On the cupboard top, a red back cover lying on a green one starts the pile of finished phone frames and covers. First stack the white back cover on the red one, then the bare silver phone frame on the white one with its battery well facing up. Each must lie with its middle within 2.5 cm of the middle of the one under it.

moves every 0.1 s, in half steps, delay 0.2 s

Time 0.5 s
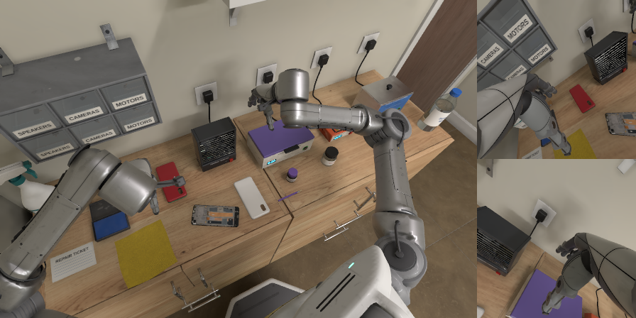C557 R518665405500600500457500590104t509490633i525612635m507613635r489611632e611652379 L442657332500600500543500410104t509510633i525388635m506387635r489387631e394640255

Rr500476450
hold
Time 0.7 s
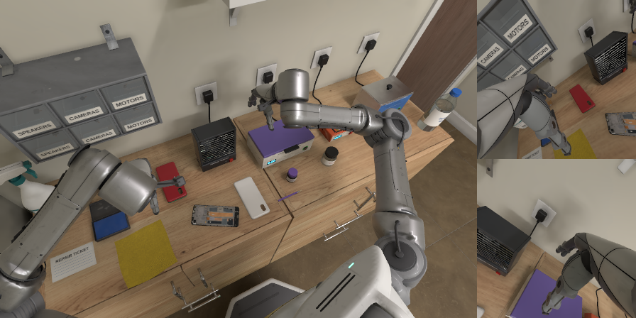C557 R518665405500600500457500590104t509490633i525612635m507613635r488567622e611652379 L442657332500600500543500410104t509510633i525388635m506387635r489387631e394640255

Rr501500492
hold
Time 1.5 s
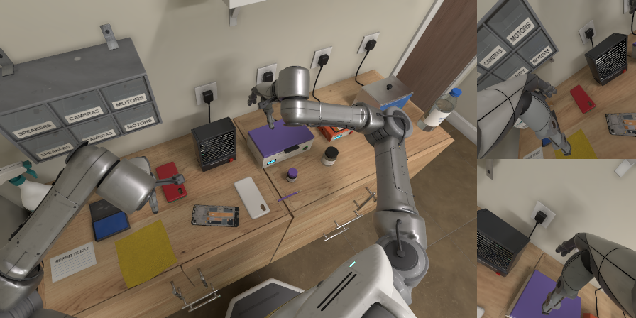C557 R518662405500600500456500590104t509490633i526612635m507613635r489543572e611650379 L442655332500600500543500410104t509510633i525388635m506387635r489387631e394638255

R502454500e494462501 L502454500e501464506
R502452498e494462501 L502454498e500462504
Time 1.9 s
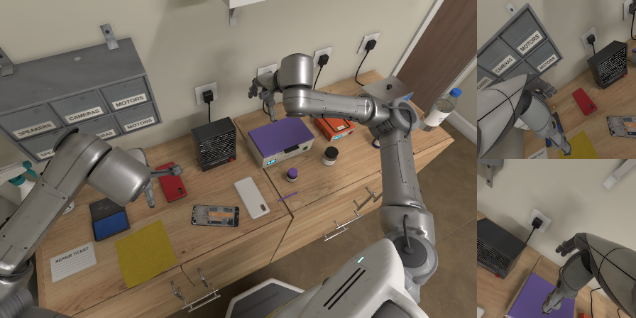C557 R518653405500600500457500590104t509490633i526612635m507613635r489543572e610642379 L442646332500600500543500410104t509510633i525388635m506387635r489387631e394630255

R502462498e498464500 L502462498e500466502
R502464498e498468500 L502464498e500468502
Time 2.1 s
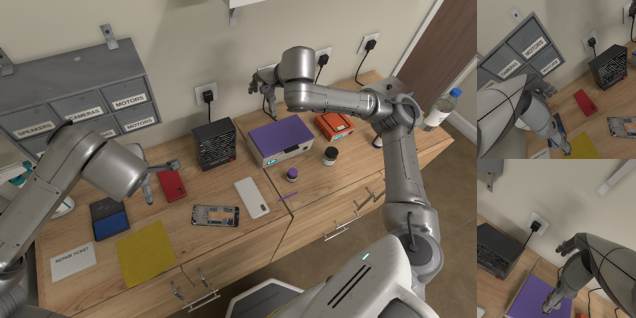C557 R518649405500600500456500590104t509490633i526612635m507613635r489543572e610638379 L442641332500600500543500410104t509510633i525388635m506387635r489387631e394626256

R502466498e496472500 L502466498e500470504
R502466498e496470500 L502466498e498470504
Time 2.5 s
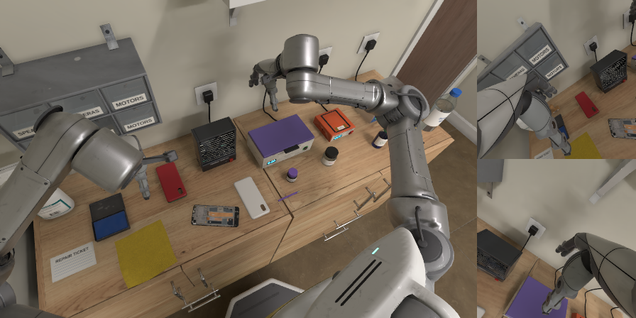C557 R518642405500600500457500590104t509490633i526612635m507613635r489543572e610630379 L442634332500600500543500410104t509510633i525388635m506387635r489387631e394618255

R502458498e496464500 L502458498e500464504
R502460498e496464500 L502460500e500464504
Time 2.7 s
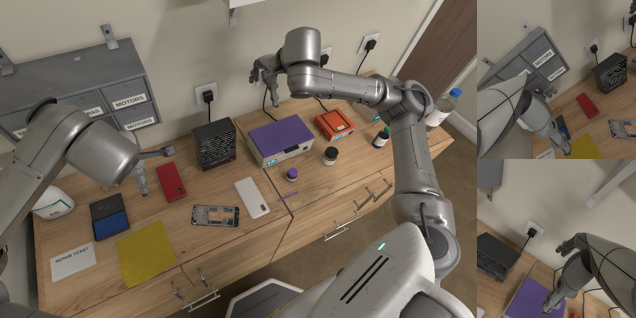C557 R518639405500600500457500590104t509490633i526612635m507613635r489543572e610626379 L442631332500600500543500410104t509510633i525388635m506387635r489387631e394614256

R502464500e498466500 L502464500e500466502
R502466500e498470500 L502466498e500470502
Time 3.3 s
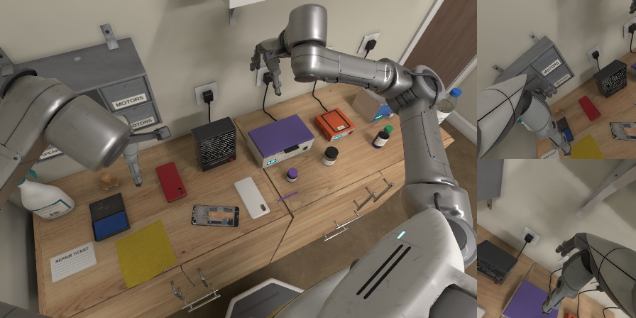C557 R518626405500600500457500590104t509490633i526612635m507613635r489543572e610615379 L442618332500600500543500410104t509510633i525388635m506387635r489387631e394603255

R502458498e496460500 L502458498e500462502
R502462498e498464500 L502460498e500464504
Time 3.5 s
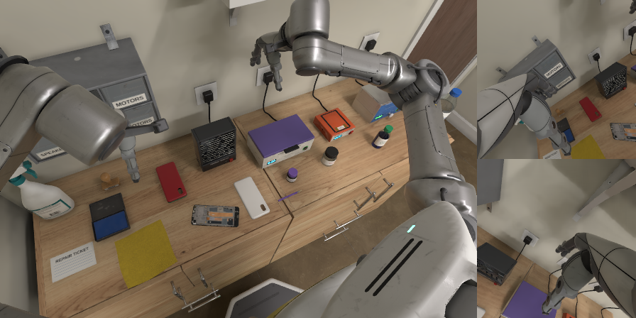C557 R518623406500600500456500590104t509490633i526612635m507613635r489543572e610610379 L442615332500600500543500410104t509510633i525388635m506387635r489387631e394598256

R502460498e496464500 L502460498e500464504
R502458498e496462500 L502458498e500464504
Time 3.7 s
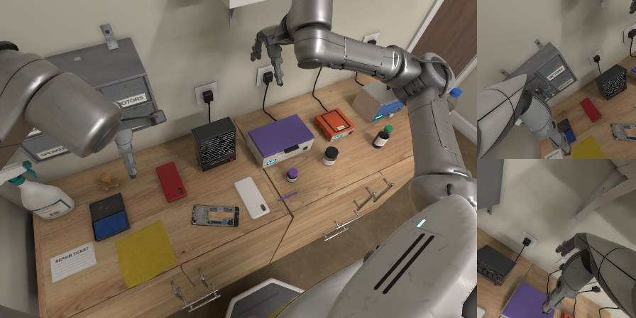C557 R518618405500600500456500590104t509490633i526612635m507613635r489543572e610606379 L442611332500600500543500410104t509510633i525388635m506387635r489387631e394594255

R502460498e496464500 L502462498e500464502
R502460498e496464500 L502460498e500464504
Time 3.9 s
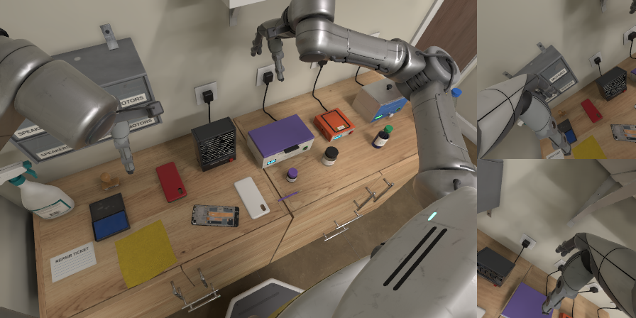C557 R518613406500600500457500590104t509490633i526612635m507613635r489543572e610602379 L442605332500600500543500410104t509510633i525388635m506387635r489387631e394590255

R502458498e496462500 L502458498e500464504
R502462498e496464500 L502462498e500466504
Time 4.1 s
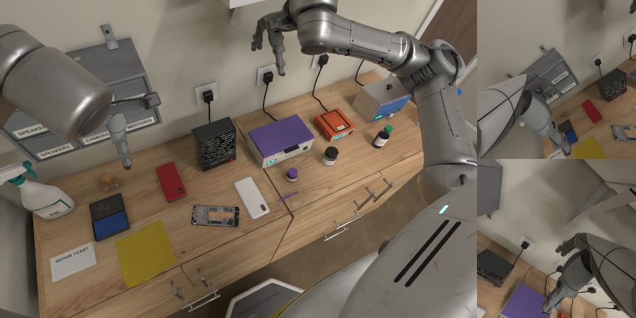C557 R518609406500600500457500590104t509490633i526612635m507613635r489543572e610598379 L442602332500600500543500410104t509510633i525388635m506387635r489387631e394586255

R502454500e492460501 L502464498e500466504
R502448500e486454502 L502462498e500464504
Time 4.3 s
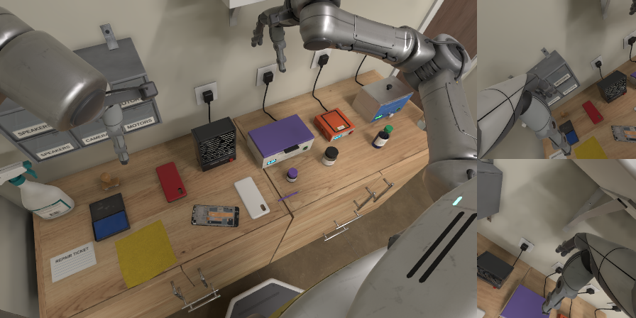C557 R518606405499600501456498590104t509490633i526612635m507613635r489543572e611594379 L442597332500600500543500410104t509510633i525388635m506387635r489387631e394581255

R500440500e482448504 L502462496e500464504
R500454498e482450504 L501468494e498466500
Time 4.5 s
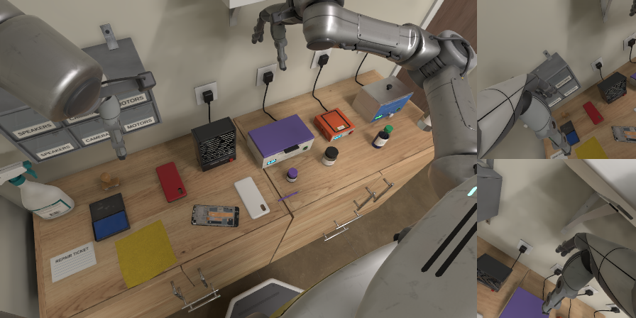C557 R518604405497600504456495590104t509490633i526612635m507613635r489543572e612592379 L442593332500600500543500410104t509510633i525388635m506387635r489387631e394578255

R496468504e482460504 L500480498e498476500
R497468506 L498488500e498490502
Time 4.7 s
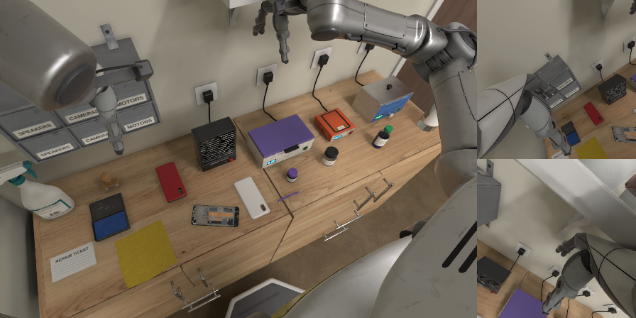C557 R518599405497600504456495590104t509490633i526612635m507613635r489543572e612587379 L443589331500600500543500410104t509510633i525388635m506387635r489387631e394573256

Le500496502
L499496494
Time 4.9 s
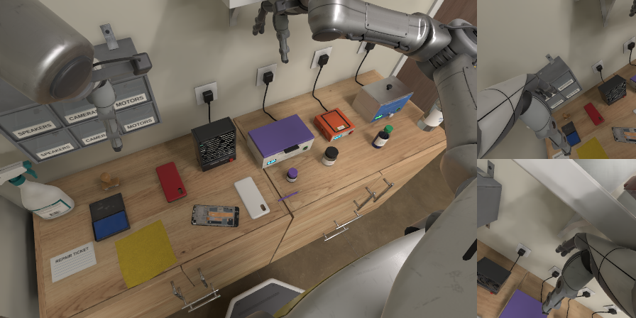C557 R518599405496600505456494590104t509490633i526612635m507613635r489543572e613586379 L443588332500600500543500410104t509510633i525388635m506387635r489387631e394570255

hold
hold
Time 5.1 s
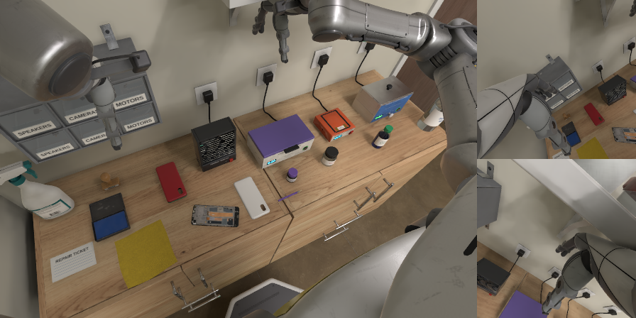C557 R518599405496600506456493590104t509490633i526612635m507613635r489543572e614585379 L443588332500600500543500410104t509510633i525388635m506387635r489387631e394570255

hold
R499486492487500491500t501505501i500497501m500497500
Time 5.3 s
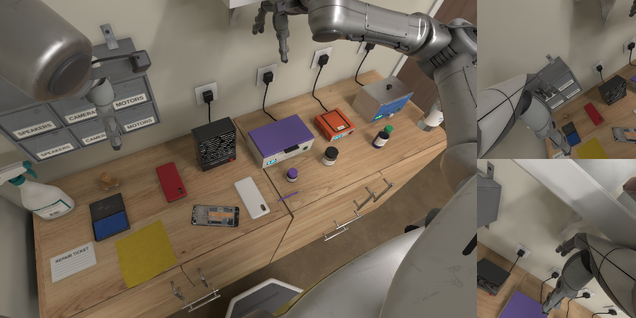C557 R518599405496600506456493590104t509490633i526612635m507613635r489543572e614585379 L443587332500600500543500410104t509510633i525388635m506387635r489387631e394569255

R498508480487496491500t501507501i500494501m500495500
R496540464487486489500i500495500m500495500
R496572452491478491500t501504500i500497500m500495500 L500500496
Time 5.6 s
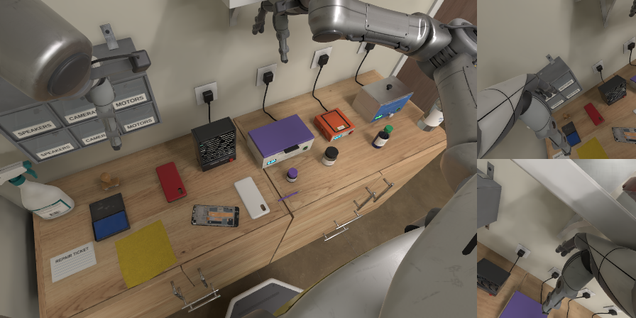C557 R518599405496600505456493590104t509491633i526612635m507612635r489543572e614585379 L443587332500600500543500410104t509510633i525388635m506387635r489387631e394569255

R500588448494470497500i500497499m500495500
R502592445494464501500t500505500i500498500m500497500r500500499
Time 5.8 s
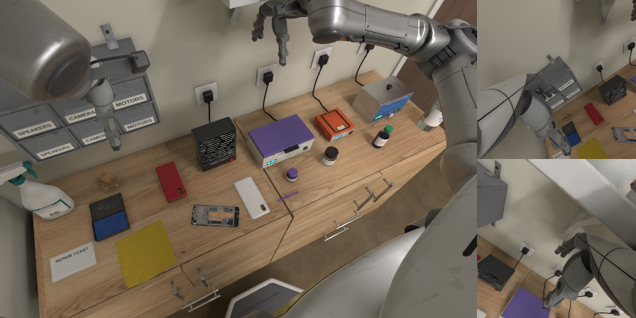C557 R517600403497600503454496589096t510496634i526607636m506609635r489543572e614587379 L443587332500600500543500410104t509510633i525388635m506387635r489387631e393569255

R501592443494458501500t500520501i499490501m500490500r500500497
R499592442496452500500t500501500i500499500m500499500r500501500
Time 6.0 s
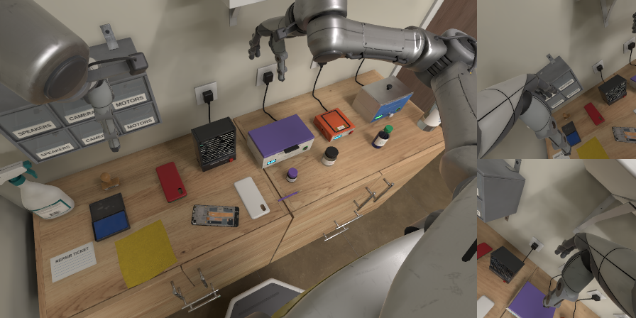C557 R517611396500600500443500582091t510498634i526605636m506605635r489543572e616592378 L442588331500600500543500410104t509510633i525388635m506387635r489387631e393569255

R499592442496448500500t499495499r500500501
R497592442496448502500
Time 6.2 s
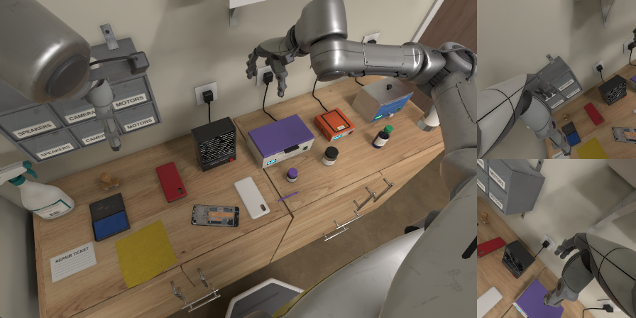C557 R517621390500600498432501573082t511504635i526602636m506602635r489543570e620599377 L442588332500600500543500410104t509510633i525388635m506387635r489387631e393570255

R497592444496446502500
R499592442496444502500
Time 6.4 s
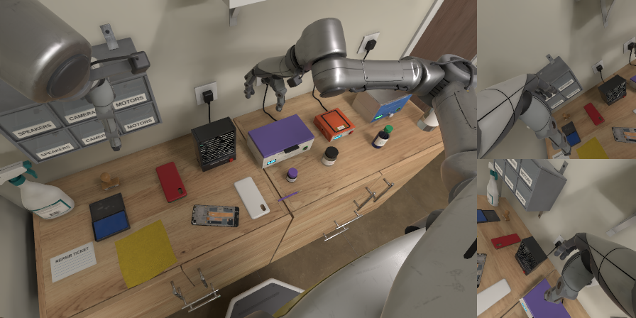C557 R517631384500600497419502559082t511504635i525601636m506602635r489544571e623605375 L442588332500600500543500410104t509510633i525388635m506387635r489387631e394570255

R499592442496444502500
R497592442496444502500
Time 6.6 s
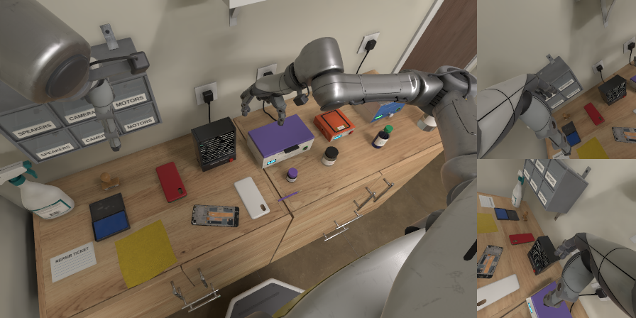C557 R516641378501600496409502542087t510500634i526603635m506603635r489543571e626611373 L442588332500600500543500410104t509510633i525388635m506387635r489387631e394570255

R497592442496446502500
R497592442496448502500
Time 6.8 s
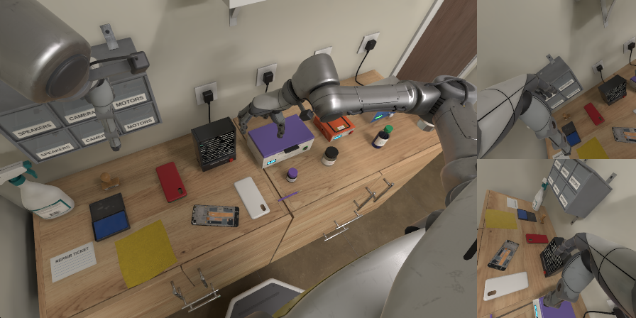C557 R516651372501600495403502522087t510499634i526603635m506603635r489543571e627615371 L442588332500600500543500410104t509510633i525388635m506387635r489387631e394570255

R499592444498452502500
R500592446498456502500
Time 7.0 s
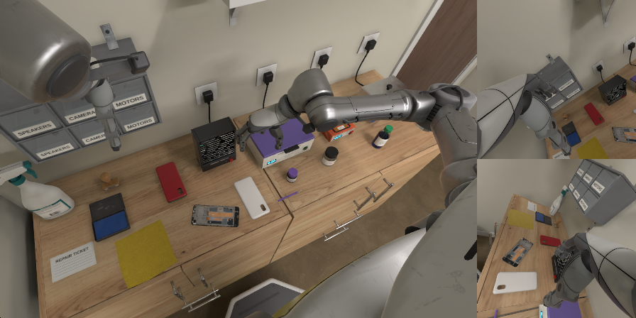C557 R515658368502600495400502507087t510499634i526603635m506603635r489543571e627620369 L442588332500600500543500410104t509510633i525388635m506387635r489387631e394570255

R500594452498462500500
R499594458498468500500
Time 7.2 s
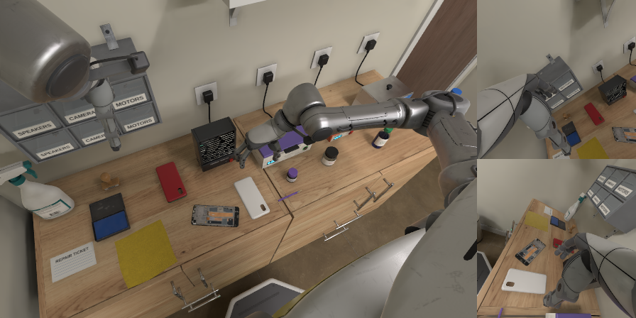C557 R515671361502600494401501484087t510499634i526603635m506603635r489543571e626624368 L442588332500600500543500410104t509510633i525388635m506387635r489387631e394570255

R500588468498476502500
R502576480500486502500
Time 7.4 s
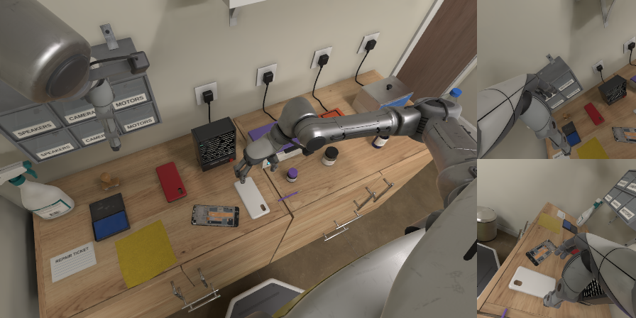C557 R515678356502600494404501473087t510499634i526603635m506603635r489543571e624628367 L442588332500600500543500410104t509510633i525388635m506387635r489387631e394570255

R505558489502494500500
R503540494
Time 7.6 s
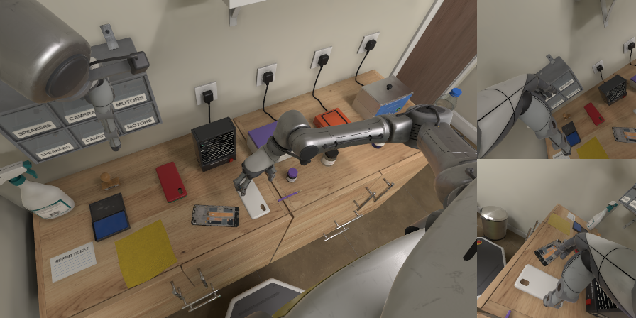C557 R515691352503600493408500460087t510499634i526603635m506603635r489543571e622633365 L442588332500600500543500410104t509510633i525388635m506387635r489387631e394570255

R504520498
R502506498
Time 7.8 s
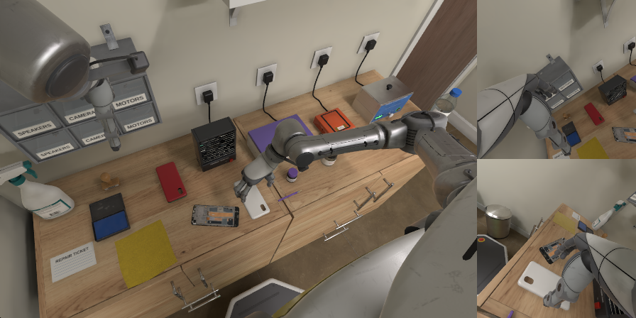C557 R515698351503600494409500458087t510499634i526603635m506603635r489543571e622636364 L442588332500600500543500410104t509510633i525388635m506387635r489387631e394570255

hold
hold
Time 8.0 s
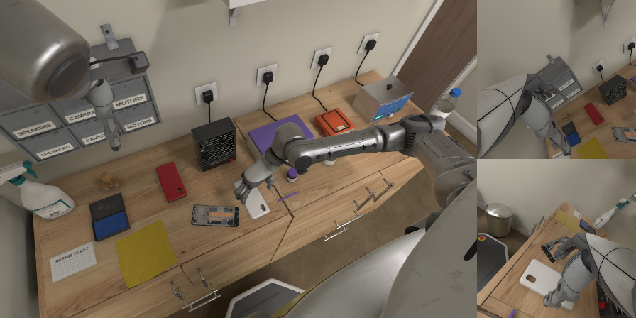C557 R515701351504600494409501458087t510499634i526603635m506603635r489543571e622638363 L442588332500600500543500410104t509510633i525388635m506387635r489387631e394570255

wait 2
R502496498
hold
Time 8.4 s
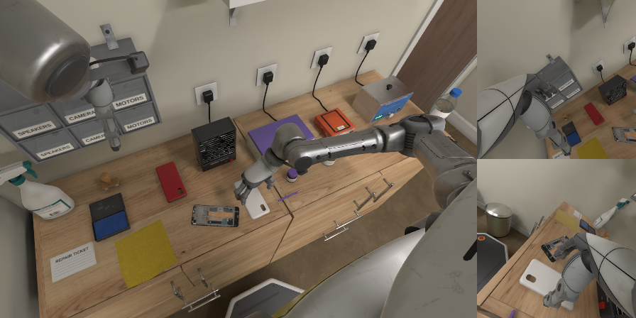C557 R515701350503600494409501458087t510499634i526603635m506603635r489543571e622638363 L442588332500600500543500410104t509510633i525388635m506387635r489387631e394570255

R502496498
hold
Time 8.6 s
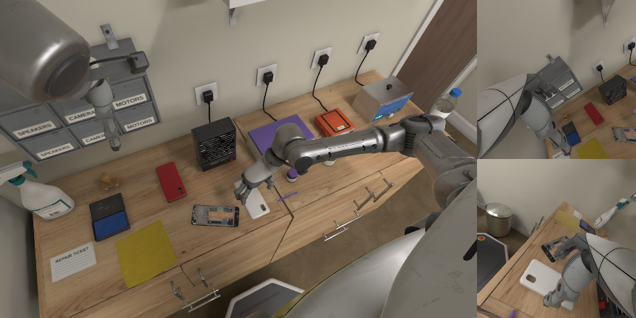C557 R515701350503600494409501458087t510499634i526603635m506603635r489543571e622638363 L442588332500600500543500410104t509510633i525388635m506387635r489387631e394570255

hold
hold
R495514511502498504500
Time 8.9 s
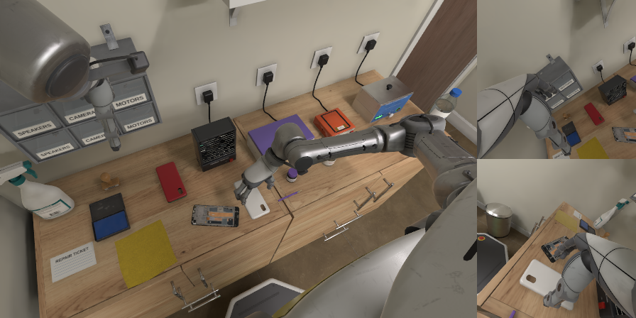C557 R515700350503600494409501458087t510499634i526603635m506603635r489543571e622638363 L442588332500600500543500410104t509510633i525388635m506387635r489387631e394570255

R487528524507498507500
R483530526507498507500
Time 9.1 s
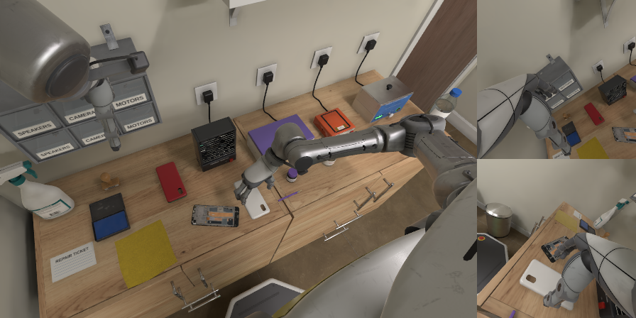C557 R515701351503600494409500458087t510499634i526603635m506603635r489543571e622638363 L442587332500600500543500410104t509510633i525388635m506387635r489387631e394570255

R486524522507500505500
R493514513
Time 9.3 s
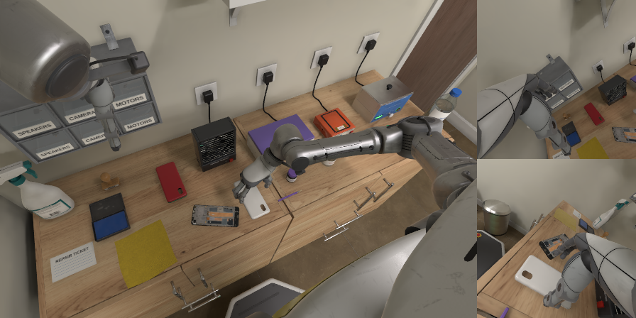C557 R513704354500600497410499457087t510499634i526603635m506603635r489543571e621639363 L442587332500600500543500410104t509510633i525388635m506387635r489387631e394570255

hold
hold
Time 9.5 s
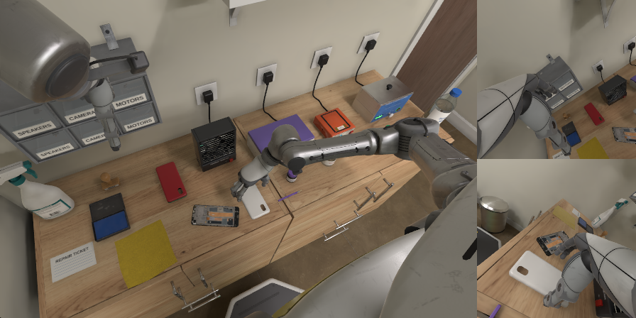C557 R512706356499600498410498457087t510499634i526603635m506603635r489543571e619640362 L442588332500600500543500410104t509510633i525388635m506387635r489387631e394570255

hold
R502510498
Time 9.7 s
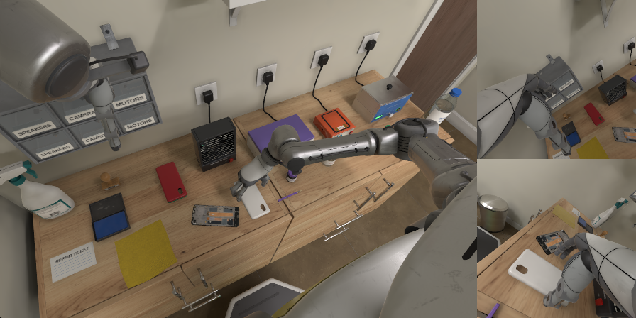C557 R511707356499600499410498457087t510499634i526603635m506603635r489543571e619641362 L442588332500600500543500410104t509510633i525388635m506387635r489387631e394570255

R500524498
R500528498502498500500
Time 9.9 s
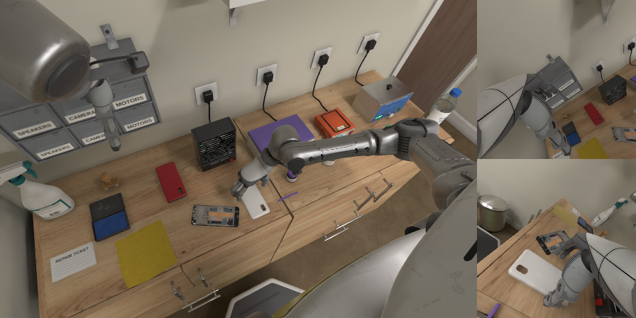C557 R511707356499600499410498457087t510499634i526603635m506603635r489543571e619641362 L442587332500600500543500410104t509510633i525388635m506387635r489387631e394570255

R502526498
R502520498
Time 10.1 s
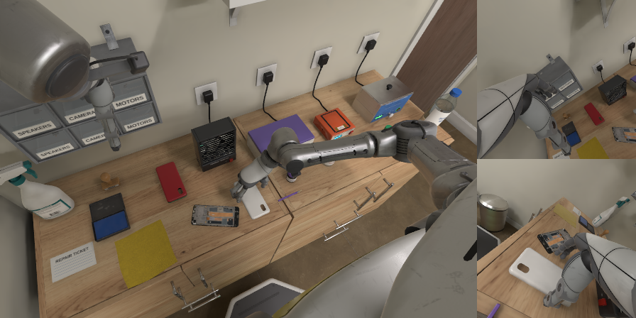C557 R511711356499600499410499457087t510499634i526603635m506603635r489543571e619642362 L442587332500600500543500410104t509510633i525388635m506387635r489387631e394570255

R502516498
R502510498
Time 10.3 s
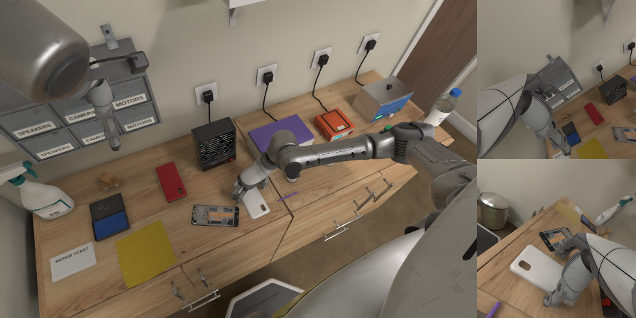C557 R511713356499600500410499456087t510499634i526603635m506603635r489543571e618643361 L442588332500600500543500410104t509510633i525388635m506387635r489387631e394570255

R502506498
hold
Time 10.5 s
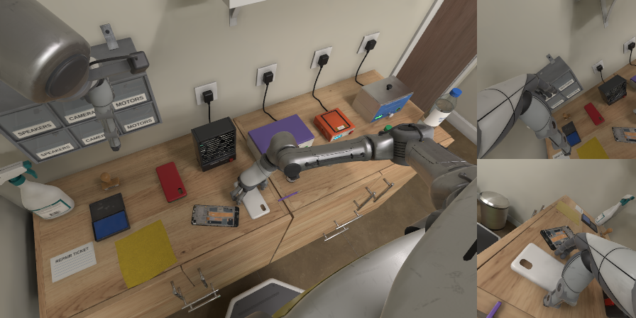C557 R511715356499600500410499456087t510499634i526603635m506603635r489543571e618644360 L442587332500600500543500410104t509510633i525388635m506387635r489387631e394570255

hold
Rm501501501 L502498500
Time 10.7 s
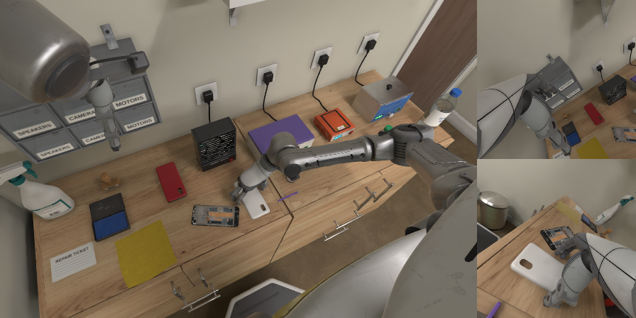C557 R511715356499600500410499456087t510499634i526603635m506603635r489543571e618644360 L442587331500600500543500410104t509510633i525388635m506387635r489387631e394569255

R502504500
Rt500503501i500498500m500498501
R502502498t501506500i500495500m500494500
R502500498t502510500i500492500m500491500
Rt502511500i500490500m500488500
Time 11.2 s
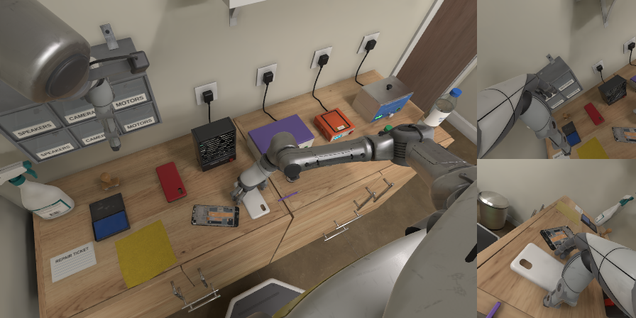C557 R511715356498600500410498456087t510499634i526602635m507602635r489543571e618644360 L442587332500600500543500410104t509510633i525388635m506387635r489387631e394570255

Rt500503500i500498500m500499500
Rt500508500i500496500m500497500r500500498
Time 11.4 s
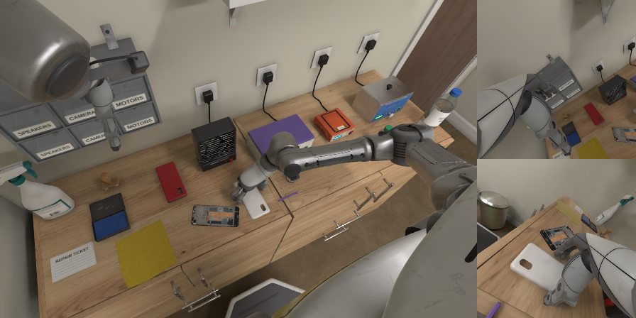C557 R511715356499600500410499456079t511503634i526598635m507598635r489543571e618644360 L442587332500600500543500410104t509510633i525388635m506387635r489387631e394570255

R505500495t501513500i500494500m500495500r500500497
R514500482t501513500m500493500r500500497
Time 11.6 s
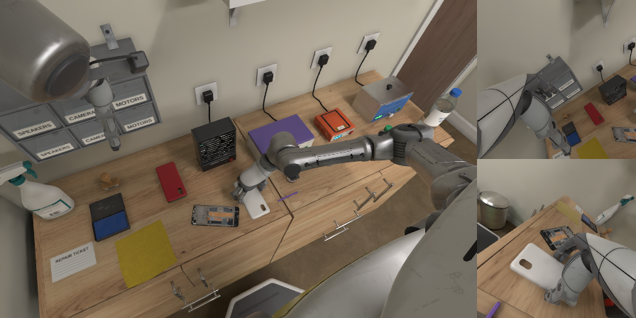C557 R511715356499600500410499456070t511507634i526593635m507594635r489543571e618644360 L442587332500600500543500410104t509510633i525388635m506387635r489387631e394570255

R524500465t500508500m500496500r500500497
R534502450t500506500i499494500m500496500r500500497
